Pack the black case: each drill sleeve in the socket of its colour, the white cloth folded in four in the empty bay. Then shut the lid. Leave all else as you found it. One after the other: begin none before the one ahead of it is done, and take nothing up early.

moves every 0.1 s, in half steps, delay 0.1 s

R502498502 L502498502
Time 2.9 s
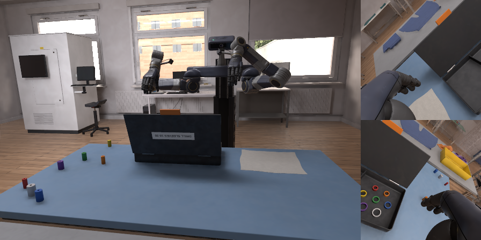C512 R459533612500600500465500406096t515488623i521606624m504606625r487607622l472604602e447527697 L569522580500600500534500594096t515512623i521394624m504394625r487393622l472396602e640518593

R502494502 L502494502
R502480502e500482498 L502480502e500482500
R502462502e500464498 L502464502e500466500
R502450502e500454496 L502452504e498456500
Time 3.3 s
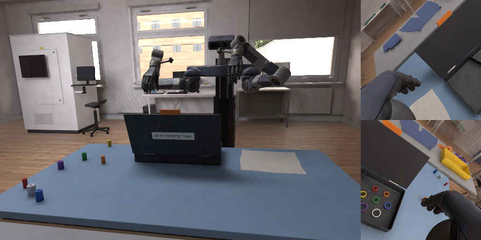C512 R459530612500600500466500406096t515488623i521606624m504606625r487607622l472604602e447525697 L569519579500600500534500594096t515512623i521394624m504394625r487393622l472396602e640516593

R502450504e500456496 L502450504e496456500
R502456502e500460496 L502456502e498460500
R502462502e500462498 L502462500e500464500
R502472502e500468500 L502472500e502470498
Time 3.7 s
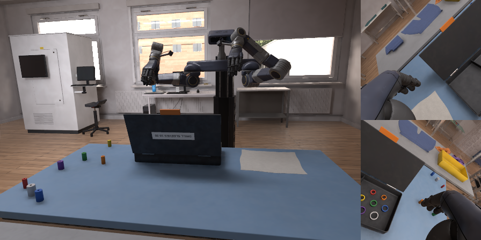C512 R459520612500600500466500406096t515488623i521606624m504606625r487607622l472604602e447516697 L569509580500600500535500594096t515512623i521394624m504394625r487393622l472396602e639506593

R502486502e498482502 Le504486498
hold
hold
hold
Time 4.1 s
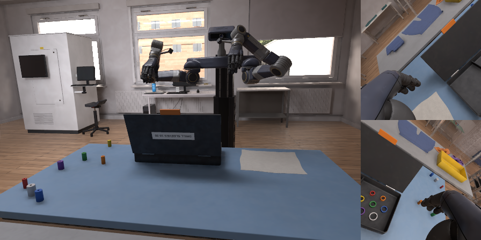C512 R459518612500600500465500406096t515488623i521606624m504606625r487607622l472604602e447511697 L570507579500600500534500594096t515512623i521394624m504394625r487393622l472396602e640502593

hold
L502498504 B501499500
B508494499
B519486498
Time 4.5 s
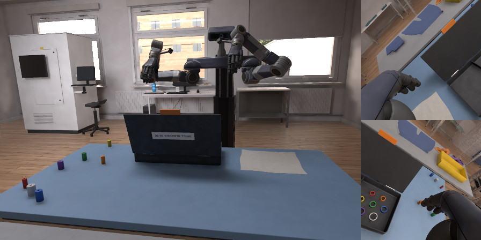C512 R459517612500600500465500406096t515488623i521606624m504606625r487607622l472604602e447511697 L569506580500600500534500594096t515512623i521394624m504394625r487393622l472396602e640502593

B531478497
B540471496
B545467495
B544467495
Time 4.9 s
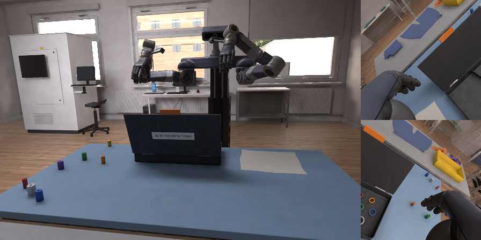C512 R444517603500600500464500407096t515488623i521606624m504606625r487607622l472604602e434511690 L554507570500600500535500593096t515512623i521394624m504394625r487393622l472396602e626502584

B540470495
B533476496
B522484498
B510493499
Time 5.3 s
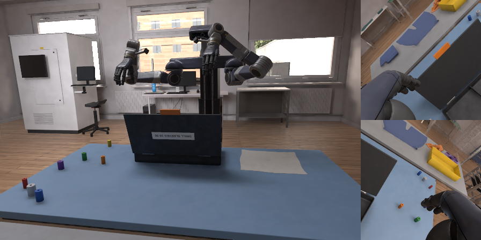C512 R424518594501600500463501407096t515488623i521606624m504606625r487607622l472604602e416511680 L533507559500600500537499593096t515512623i521394624m504394625r487393622l472396602e607502571

hold
hold
hold
hold
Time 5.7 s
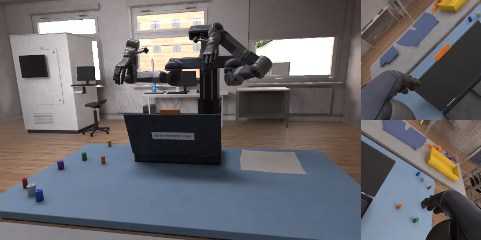C512 R424517594500600500463500407096t515488623i521606624m504606625r487607622l472604602e413511679 L534506559500600500537500593096t515512623i521394624m504394625r487393622l472396602e604502570

hold
hold
hold
hold
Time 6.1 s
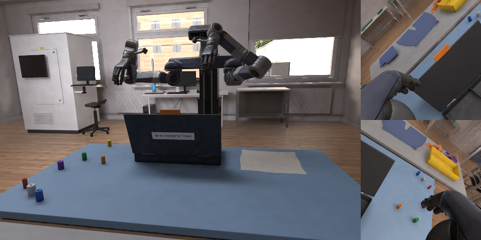C512 R423518593500600500463501407096t515488623i521606624m504606625r487607622l472604602e413511678 L533507558500600500537499593096t515512623i521394624m504394625r487393622l472396602e604502569

hold
hold
Rr500499500
Ri501500500m501500500r500482501l500495503
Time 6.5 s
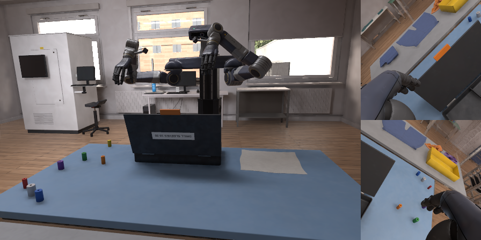C512 R423517593500600500463500407096t515488623i521606624m504606625r487607622l472604602e413511679 L533506558500600500537500593096t515512623i521394624m504394625r487393622l472396602e604502569

Ri502500500r501452490l503467506
Ri502500500m502500500r502438461l507440489
Rr502456449l507443460
Rr501482461l502470455
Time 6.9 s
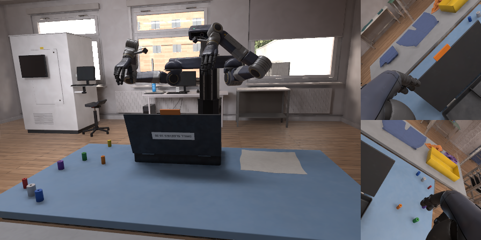C512 R423517593500600500463500407096t515488623i523605624m506606625r489547598l477555602e413511678 L533507558500600500537500593096t515512623i521394624m504394625r487393622l472396602e604502569

Rr501498481l500494469
Rl501501489
R502500502t500503501i501494501m500497500r500500495l501501496
R494514504500502500500t500511501i501485501m500488500
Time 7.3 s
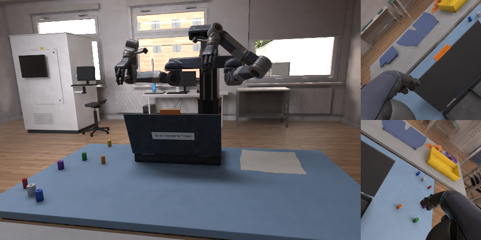C512 R423517593500600500463500407096t515488623i523605624m506606625r490540568l478538561e413511678 L533507558500600500537500593096t515512623i521394624m504394625r487393622l472396602e604502569

R485532509500504500500t500511501i500486501m500488500
R473554516500506500500t500512500i500489500m500488500
R463572520500508500500t500511500i500489500m500488500
R457584523500508500500t500513500i500489500m500488500e505558542
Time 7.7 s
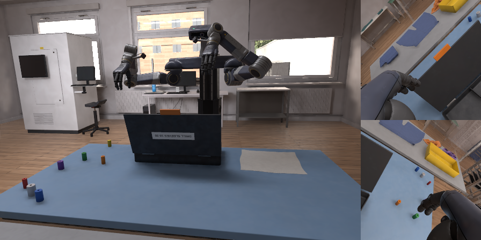C512 R419527595500600501460501408074t515501624i524589626m506592625r490540566l479539560e413517682 L533507558500600500537500593096t515512623i521394624m504394625r487393622l472396602e604502569

R457586523500508500500t500513500i500489500m500488500e509558544
R457584523498510500500t500512500i500488500m500488500e512558539
R459584521498510502500t500510500i500490500m500488500e516560535
R457586521500510502500t500509500i500494500m500495500e518556533
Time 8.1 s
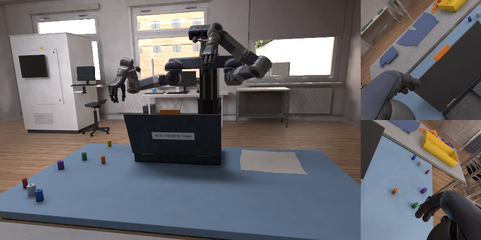C512 R409546600501600500454500411044t515517624i524574626m506576625r490540566l479539560e415530691 L533507558500600500537500593096t515512623i521394624m504394625r487393622l472396602e604502569

R457586523500508500500t500503500i500497500m500495500e520550531
R457584523500508500500t500503500m500497500
R457584523500510502500i500498499m500498499
R457584521500510502500t501511497i499494498m500495498r500501498l500500498
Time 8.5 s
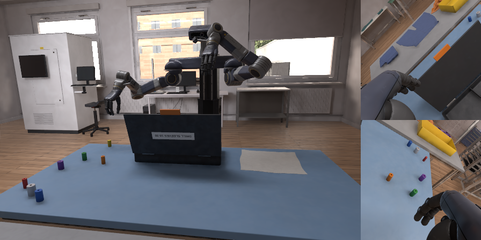C512 R399565604501600500448500415032t515522624i524569626m506570625r490540566l479539560e420542698 L533507558500600500537500593096t515512623i521394624m504394625r487393622l472396602e604502569

R457584521500510500500t500502500i500499500m500499500r501500500l501500500e525544519
R459584521500510500500t500507499i500497500m500496500r500500499l500500499e525538517
R461582520498508502500t499496501i500503501m500502501r500500501l500500501e525536513
R473576516498506502500
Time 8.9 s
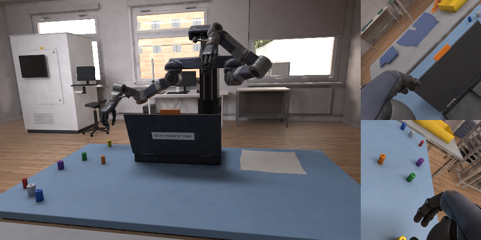C512 R390584609501600500442501419023t515529624i524566625m506567625r490540565l479539559e425552702 L533506558500600500537500593096t515512623i521394624m504394625r487393622l472396602e604502569

R485570509
R494558504
R500544502
R504526502
